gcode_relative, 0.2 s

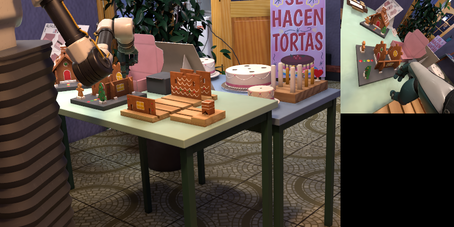R 404 -276 146, 3 7 -100, 95 30 5, 32, tips 15 23 124, 24 70 125, 6 71 125, -10 40 66, -21 39 59. Base. Camera -1359 -1033 536, 91 30 -29, 29 -95 -7

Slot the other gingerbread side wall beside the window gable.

G91 G1 X-19.2 Y-16.0 Z-6.2 A0.5 B0.6 C-8.2 S32.5
